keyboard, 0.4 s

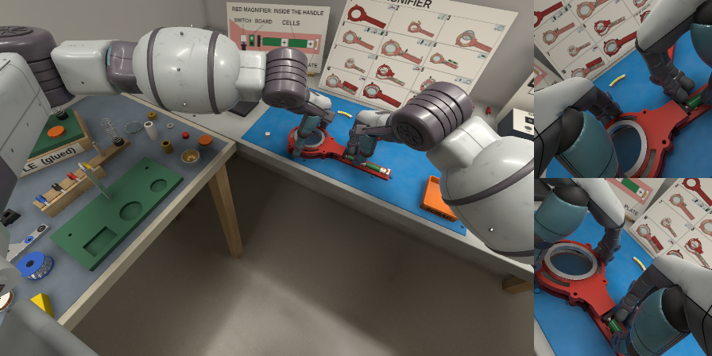R 233 473 431, -4 100 2, 4 -2 100, 14, tips 21 41 153, 30 76 155, 6 76 154. L 117 472 492, 0 100 0, -58 0 -81, 108, tips 21 6 153, 31 -123 154, 6 -123 155. Base. Camera 500, 0 80 60, 100 0 0

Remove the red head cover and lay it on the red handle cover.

R> z14 L> r5 x15
